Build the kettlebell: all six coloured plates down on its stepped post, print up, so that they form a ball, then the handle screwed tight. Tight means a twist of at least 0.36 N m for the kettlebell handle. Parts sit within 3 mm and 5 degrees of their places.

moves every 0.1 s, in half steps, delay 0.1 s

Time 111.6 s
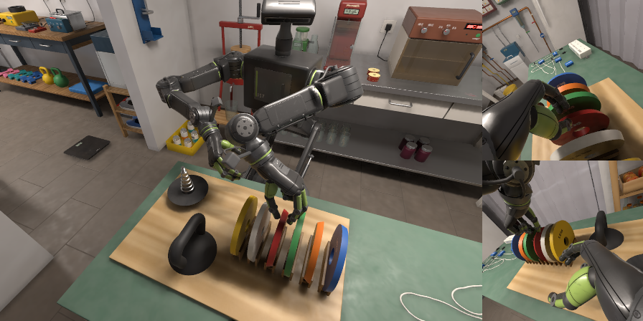C542 R500625382583548472467501406062t515508624i523585625m506585625r490541565l479539560e426609482 L527617330504595470407515533016t515468624i523437625m506438624r490460566l479461559e564567394

L498548492502500502500i500500501m500498502l500500501
L500532488t500502501
Lm500496502
hold
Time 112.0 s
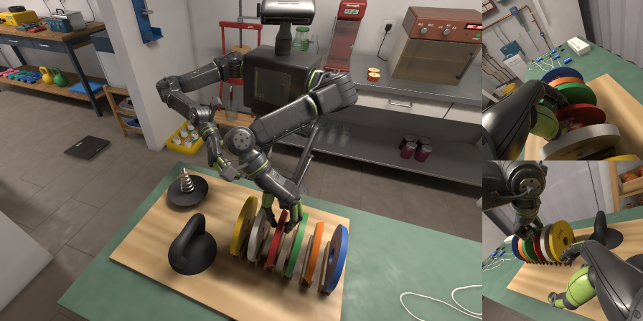C542 R500625382583548472467501406062t515508624i523585625m506585625r490541565l479539560e426609482 L525623329505596471407515533016t515469624i524437626m506439625r490460566l478461560e562570394

L508502498t500501500m501496501
Rt500506500i500494500m500495500 Lt500495500i500507499m500499500
hold
Rt500506500i500495500m500495500 Lt500495500i500506500m500499500
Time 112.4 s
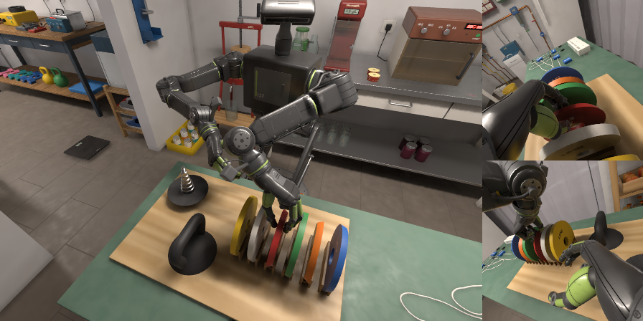C542 R500625382583548472467501406054t515512624i523580625m506582625r490541565l479539560e426609482 L525623329505595471407515533012t515467625i524440626m506440625r490460566l478461560e562570394

Rt501504500i500499500m500498500 Lt500493498i499503499m500503499l500500499
Rt501514499i500494500m500494499r500500498l500501498 Lt502479492i498510496m500509496r500499498l501500497
Rt500505500i500497500m500498500r500499500l500500499 Lt504467484i497516493m499515493r500500497
Rt500497500i501500500r500500501l500500501 L506502500t505465482i497518492m499516492r500500497l501500497
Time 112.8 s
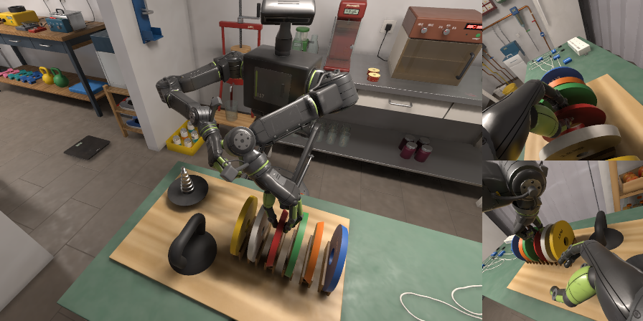C542 R500625382583548472467501406039t515522624i523576625m506576625r490540564l479539558e426609482 L526623329505596471407515533009t515465624i524441626m506441625r490459564l479461558e562570394

Rt500493501m500502501l500500501 L512498512t505464481i496519491m499517491r500500497
Ri500502500r500500501 L516492524502500500500t504465482r500500497l500500498
L522490536r500500497l500500498
L526488546504500500500i500520492r500500497l500499498
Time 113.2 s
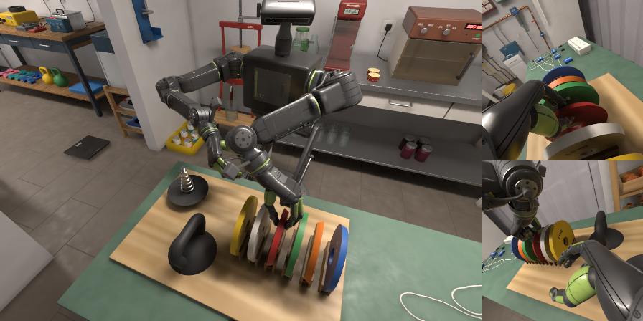C542 R500626381583548472467501406048t515515624i524578625m506578626r490540566l478539560e426609482 L527623332504596471407514534008t517464624i520441625m507441625r490460560l479461555e566568393

L526490552
L524496550504498498500t501465482i498519492r500499498l500499498e524480504
L522500546
L522504546504500498500
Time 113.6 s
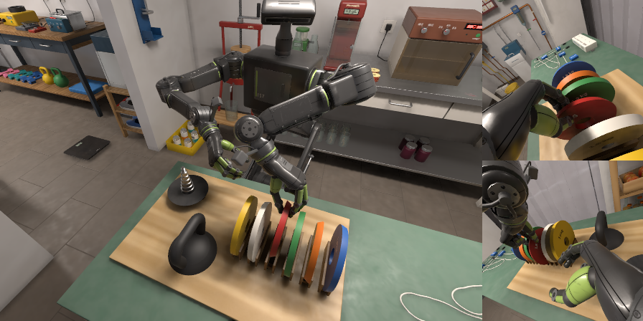C542 R500625382583548472467501406048t515515625i523578625m506578626r490540566l478539560e426609482 L531623342504596472407514534008t521465624i527442625m507442625r491459558l479459552e573563394

L522508546506500498500t497465482r499499499l500499499
L522510546
L524512548506498498500
L526514554508498498500r500499499
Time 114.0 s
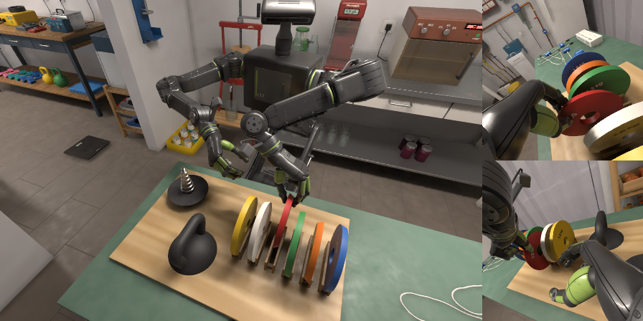C542 R500625382583548472467501406048t515515625i523578625m506578626r490540566l478539560e426609482 L535625352504597475407513534008t519464624i526442625m507442625r490458557l478458552e578562394

L528508564510500500500
L530502572510504502500
L532492576510508498500
R502496504 L530490570510516492500
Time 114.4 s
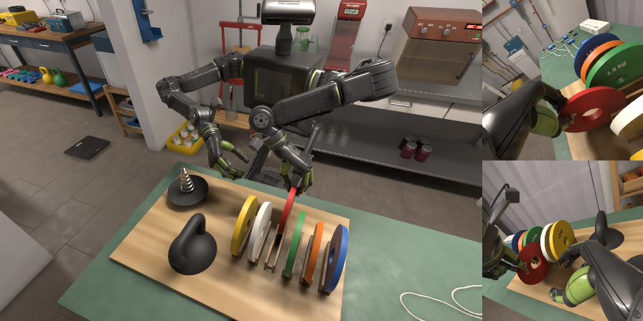C542 R501625381583548472467501405048t515515625i523578625m506578626r490540566l478539560e426609482 L541628366503598482408510538008t518465624i526442625m507442625r490458556l478458551e586561394

R504502502 L526490544512534488500
R510508498 L520490516516550488500e544492508
R516512494 L518494498516556488500e548496508
R520514492498500500500 L516496492512558488500e550500508
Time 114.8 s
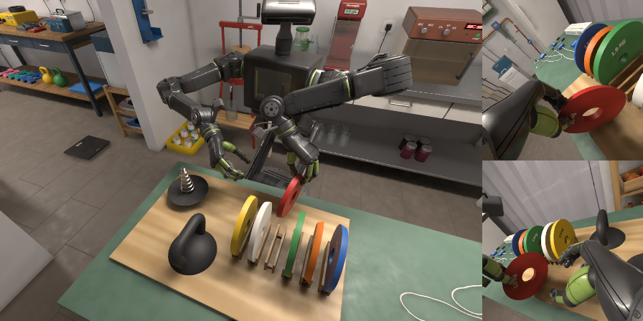C542 R503627381583548472467501405048t515515625i523578625m506578626r490540566l478539560e427611480 L545628371507599490426512566008t518465624i526442625m507442625r490458556l478458551e595560396

R522516492 L514496490510560486500e550504506
R524516490 L514496490510560484500e550508506
R526518490500500498500 L512496490508560484500t498465482e550510508
R528520490 L512498488506560482500e550512510
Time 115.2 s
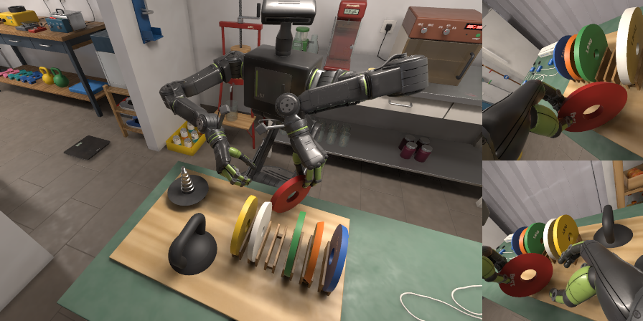C542 R508631378583548472468501405048t515515625i523578625m506578626r490540566l478539560e430615476 L548628368513599493463511592008t518464624i526442625m507442625r490458556l478458551e606561397

R528518490 L510498486504562482500e552526506
R526516490498500500500 L508498486502560482500e554540500
R522514492 L508500488500556482500e550548498
R518510494 L506500488498550484500e544538504
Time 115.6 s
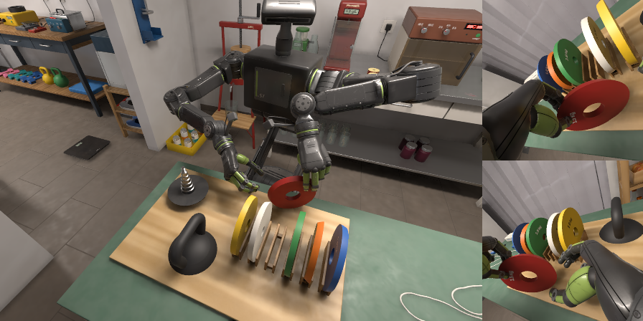C542 R514635375583547472468500405048t515515625i523578625m506578626r490540566l478539560e434619473 L550628364521597488507511599008t517464624i526442625m507441625r490458556l478458551e617568398

R514506496 L504500490498542486500e536528506
R510504498 L504498492496534488500e530516508
R506500500 L504498492496528492500
R504500502 L502496494498522494500
